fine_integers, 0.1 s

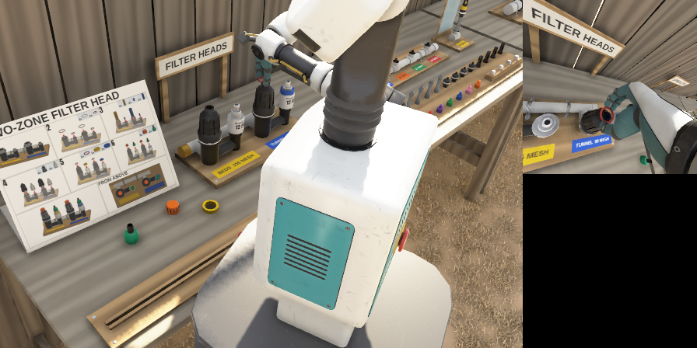R 419 -722 219, 0 0 -100, 64 -76 0, 31, tips 15 25 124, 24 70 126, 6 71 126, -10 41 63, -22 40 56. Base. Camera -120 497 987, 30 -70 -65, -90 -44 6
41873,-72184,21890,29505,10785,10,3077,1522,2475,12428,2399,7034,12553,606,7071,12552,-961,4086,6284,-2154,3993,5643,0,0,0

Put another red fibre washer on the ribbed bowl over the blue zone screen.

41922,-72088,21822,29506,10785,10,1604,1520,2738,12442,2379,6881,12531,607,6925,12521,-966,4099,6284,-2128,3994,5629,2,-4,1
